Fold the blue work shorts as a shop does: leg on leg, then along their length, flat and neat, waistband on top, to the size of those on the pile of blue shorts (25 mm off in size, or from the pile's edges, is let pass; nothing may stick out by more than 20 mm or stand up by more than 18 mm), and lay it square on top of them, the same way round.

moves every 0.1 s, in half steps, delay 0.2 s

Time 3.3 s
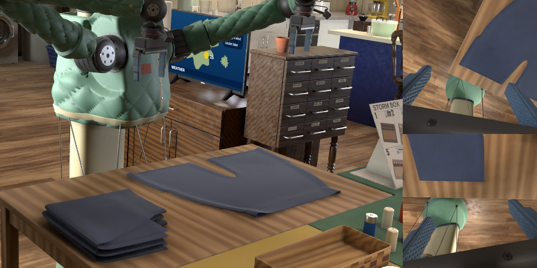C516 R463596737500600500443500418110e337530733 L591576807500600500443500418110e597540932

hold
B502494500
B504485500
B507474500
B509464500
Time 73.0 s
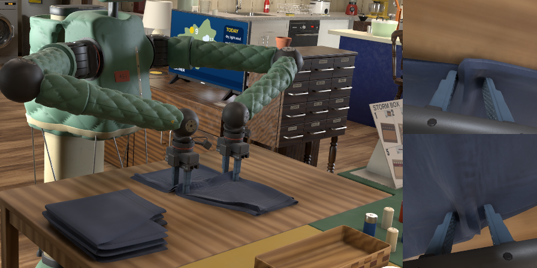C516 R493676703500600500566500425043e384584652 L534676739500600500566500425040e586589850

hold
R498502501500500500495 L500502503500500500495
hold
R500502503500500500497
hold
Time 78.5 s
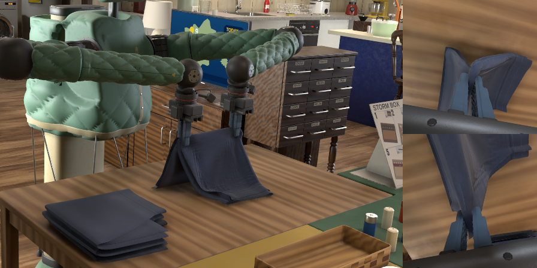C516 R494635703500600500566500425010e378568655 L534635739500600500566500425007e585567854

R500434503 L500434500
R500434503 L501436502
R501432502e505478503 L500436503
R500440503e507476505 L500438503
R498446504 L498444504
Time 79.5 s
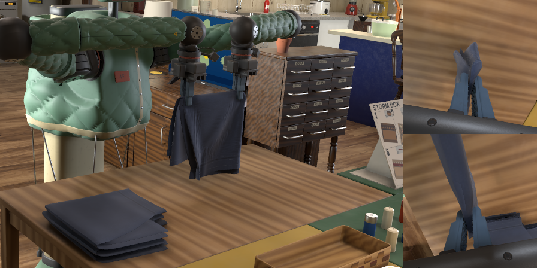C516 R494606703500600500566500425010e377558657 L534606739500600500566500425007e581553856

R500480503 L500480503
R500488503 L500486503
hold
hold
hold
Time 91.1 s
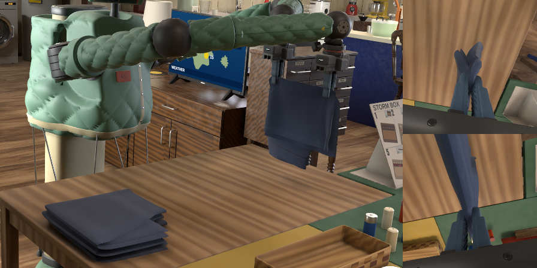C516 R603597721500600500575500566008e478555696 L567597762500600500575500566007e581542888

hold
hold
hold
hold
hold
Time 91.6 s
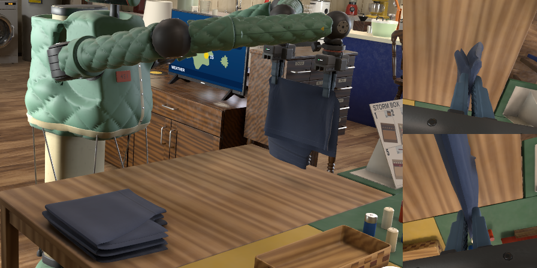C516 R603597721500600500575500566008e478555696 L567597762500600500575500566007e581542888

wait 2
E504498
E523492
E553483
E588473
E617464
E636457
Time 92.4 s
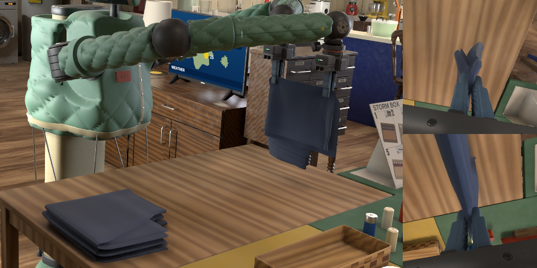C516 R603597721500600500575500566008e478555696 L567597762500600500575500566007e581542888

E642455
E634458
E614464
E582474
hold
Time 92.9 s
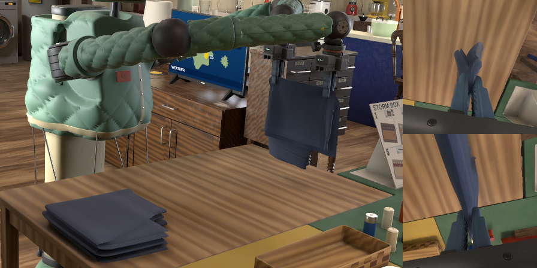C516 R603597721500600500575500566008e478555696 L567597762500600500575500566007e581542888

hold
hold
hold
R497496500
hold
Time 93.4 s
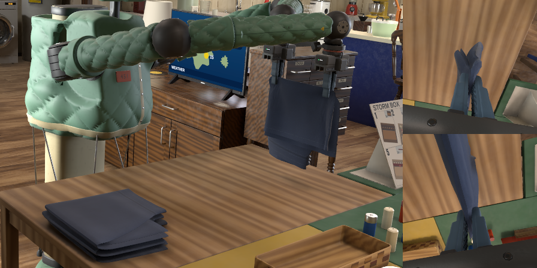C516 R603597721500600500575500566008e478555696 L567597762500600500575500566007e581542888

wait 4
B500499500
B499494500
B497487500
B495479500
B493471500
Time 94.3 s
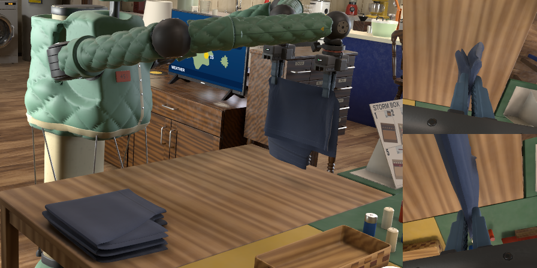C516 R602597721500600500575500566008e477555695 L567597761500600500575500566007e580542887

B491463500
B489456500
B488451500
L499496501 B487445499
B486441499
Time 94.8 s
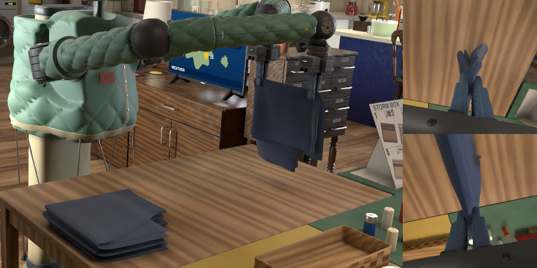C516 R587597707500600500575500566008e464555683 L551597748500600500575500566007e567542875

B484437500
B483433500
B484432499
B483430499
B483429500
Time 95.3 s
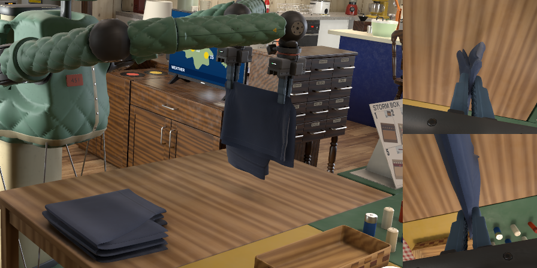C516 R561597685500600500575500566008e439555662 L525597725500600500575500566007e542542854

B483429500
B484432499
B484434499
B485439500
B485442500
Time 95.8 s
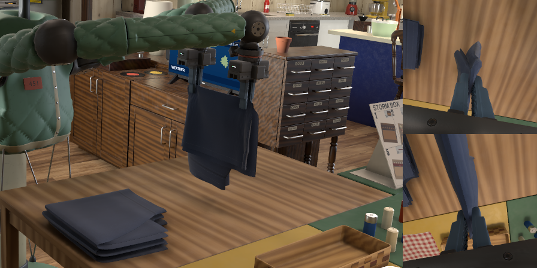C516 R529597657500600500576500566008e405555632 L494597697500600500576500565007e508542824

B486446500
B489453499
B491459499
B492466500
B493473500
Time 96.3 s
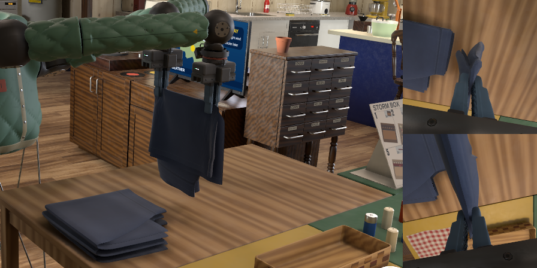C516 R509597639500600500576500565008e387555616 L474597680500600500576500565007e490542808

B495481500
B497489500
hold
hold
hold
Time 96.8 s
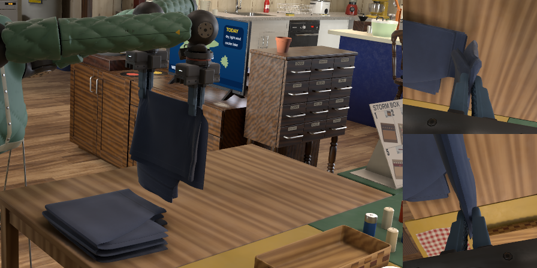C516 R501597632500600500576500565008e376555607 L465597673500600500576500565007e480542799

hold
hold
hold
hold
hold
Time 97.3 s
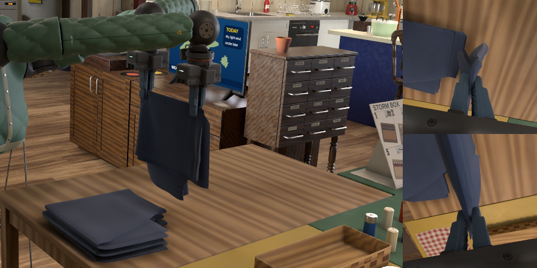C516 R501597632500600500576500565008e376555607 L466597673500600500576500565007e480542799

hold
hold
R494496500
hold
hold
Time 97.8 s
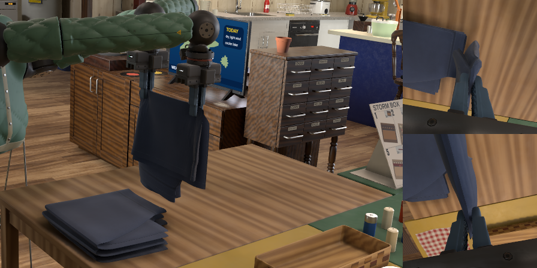C516 R501597633500600500576500565008e376555607 L466597673500600500576500565007e480542799

hold
hold
hold
hold
hold
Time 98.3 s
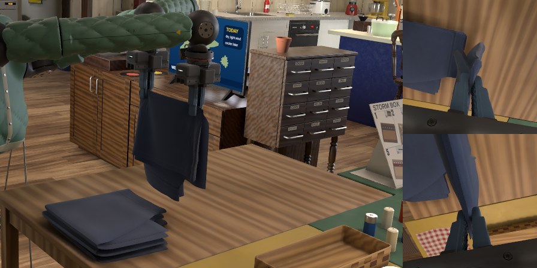C516 R501597633500600500576500565008e376555607 L466597673500600500576500565007e480542799

hold
hold
hold
hold
hold
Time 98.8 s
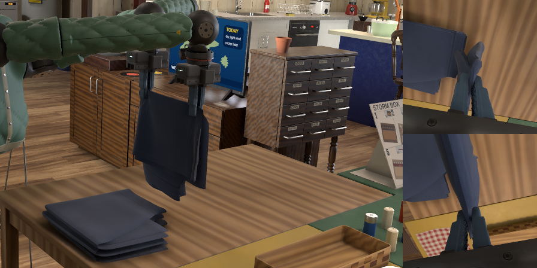C516 R501597633500600500576500565008e376555607 L466597673500600500576500565007e480542799

hold
hold
hold
hold
hold
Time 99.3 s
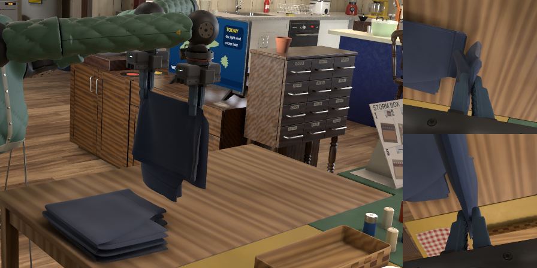C516 R501597633500600500576500565008e376555607 L466597673500600500576500565007e480542799

hold
hold
hold
hold
hold
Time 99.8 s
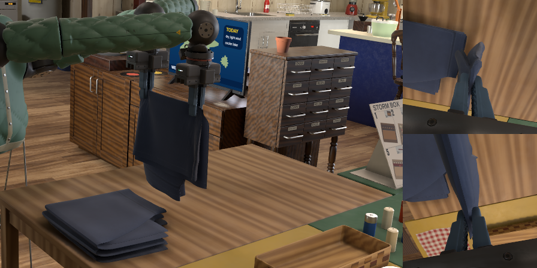C516 R501597633500600500576500565008e376555607 L466597673500600500576500565007e480542799

hold
hold
hold
hold
hold
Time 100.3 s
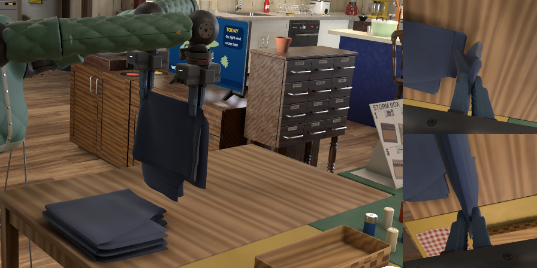C516 R501597633500600500576500565008e376555607 L466597673500600500576500565007e480542799

hold
hold
hold
hold
hold
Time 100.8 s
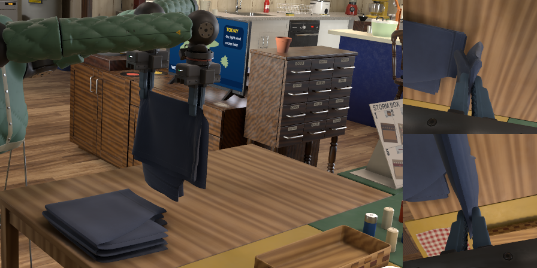C516 R501597633500600500576500565008e376555607 L466597673500600500576500565007e480542799

hold
hold
hold
hold
hold
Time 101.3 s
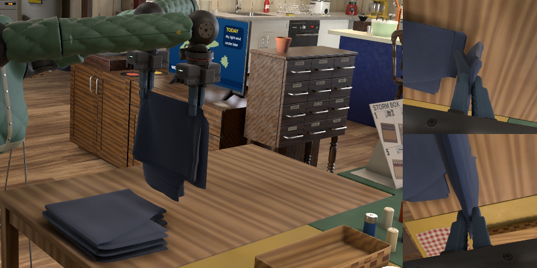C516 R501597633500600500576500565008e376555607 L466597673500600500576500565007e480542799

hold
hold
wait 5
R496500499501500499500 L496500499501500499500
R496504499503500497500 L494504500503500497500
R494508497504500496500 L494508500504500496500
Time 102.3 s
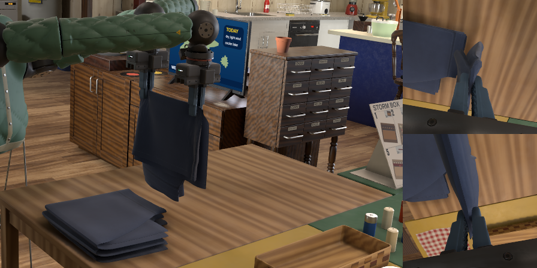C516 R501597633500600500576499565008e376556607 L466597673500600500576500565007e480542799

R494510497504500493500 L494510497504500493500
R493512496504498493500 L494512497504498493500
R492514497507498493500 L493514498507498493500
R492516497509500492500 L492518500509500492500
R492518494509500489500 L490520496509500489500
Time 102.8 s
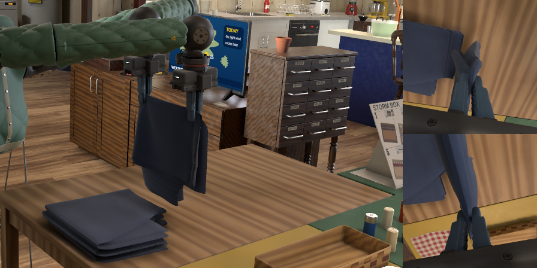C516 R500601632505600505575493566008e373559602 L465601673505600505575493566007e480541795

R487520493509498489500 L487520493509500489500
R485520490510500487500 L486520491510500487500
R485520490512500486500e479538473 L485520490512500486500
R482520487513500485500e474536470 L480518488513498485500
R480516486514500486500 L480516486513498485500
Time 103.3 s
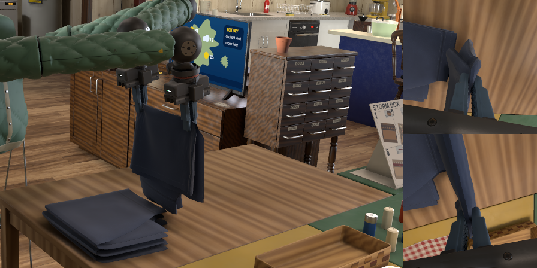C516 R498607630515598512574481564008e367565596 L463607671515598512574481564007e479540789

R480514486514500486500 L480516486512500486500
R482518484512500486500 L480518486513500487500
R480520486512500486500 L480520486512500486500
R482518487512498486500 L480518486512500486500
R482518487512498486500 L479518487512500486500e483496436
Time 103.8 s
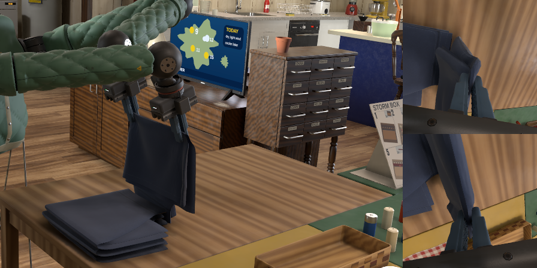C516 R493613626528593524570463561008e354575585 L458613667528593524570463561007e475536773

R480518486512500486500 L480518488512500486500
R480518486512500486500 L479518487512500486500
R480518486512500486500 L480520486511500489500
R480518486510500487500 L480520486511500489500
R479520487511500489500e472540485 L479520487510500487500
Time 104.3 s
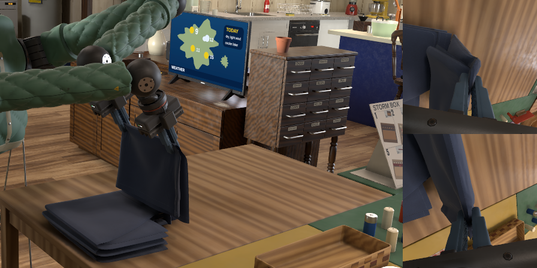C516 R488619621539585534564448557008e343585577 L453619662539586534565448556007e470533759

R479520484511500489500 L478520486510500487500
R476520484509500489500 L476518484509500489500e466492433
R476518481509500489500 L475518483507500490500e453476429
R475518480509500489500 L473518481507500490500e457488430
R473520481507500490500 L473520481509500492500
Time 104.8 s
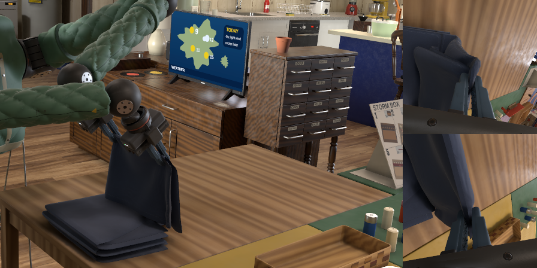C516 R482625616547578542558437551008e331594572 L448625657547578541559437551007e461530743

R475522480509500492500 L473524481510500490500
R476522481510500490500 L475524483509500489500
R473524481507500490500 L473522481506500492500
R473522481504500493500 L473522481504500493500
R475522483504500496500 L475522483506500494500
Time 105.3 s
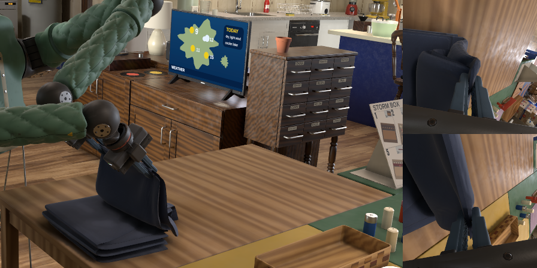C516 R476631611553571547553429546008e323601570 L441631652553571547553429546007e454531731

R478520485504500496500 L478522485504500496500
R480518486504500496500e482524498 L480520486503500497500
R483516488503500494500 L482516487501500496500
R485514490 L483514491501500496500
R486510491503500497500 L487512493503500497500
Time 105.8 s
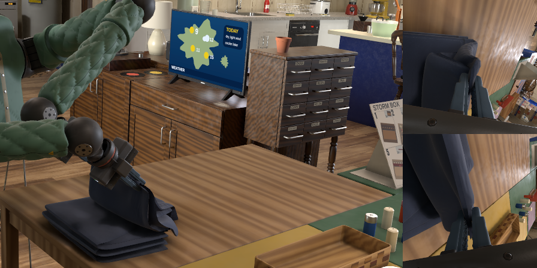C516 R470638605557566550549425543008e312608568 L435638646557566549550425543007e448536719

R490506493 L489508494
R493506496501500499500 L490506496501500499500
R496502499
hold
hold
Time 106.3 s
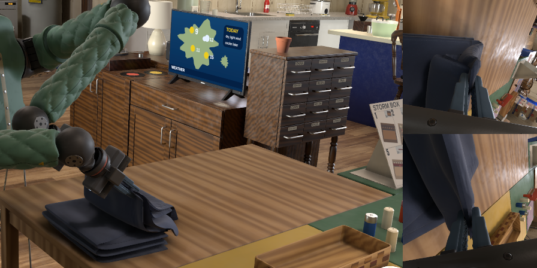C516 R467641603557564551548423542008e310611567 L432641644558564550549423542007e446538715

hold
hold
R500496503
R501496504 L501498504
R503496506 L501498507
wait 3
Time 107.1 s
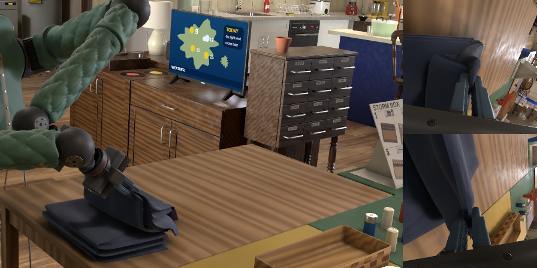C516 R468641604557564551548423542008e310611567 L433641645558564550549424542007e447539715

hold
R497500500 L497500500
R496502499 L496502499
R493506496 L492506497
R489508494 L489508494
R486512491 L486512494
